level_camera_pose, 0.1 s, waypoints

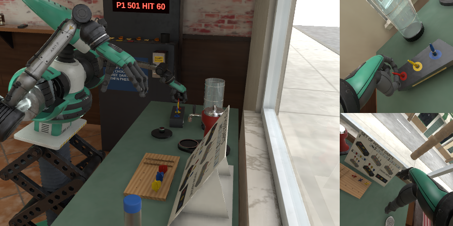R -125 263 857, 0 100 0, 99 0 -16, 96, tips 15 -12 123, 21 106 124, 4 106 125, -13 107 122, -28 104 102. L 66 591 1681, 0 99 11, -99 -1 10, 0, tips 17 -37 106, 21 -54 108, 7 -45 63, -10 -42 56, -22 -42 51. Base. Camera 669, 1 36 93, 100 -2 0
R469566464500600500599500484096t500500500i500500500m500500500r500500500l500500500 L517648670500599511401499510000t500500500i500500500m500500500r500500500l500500500 B500500500

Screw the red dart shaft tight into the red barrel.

L517648670506599509420499559000t503491495i499509495m500501500r501500500l501501501 B499500500
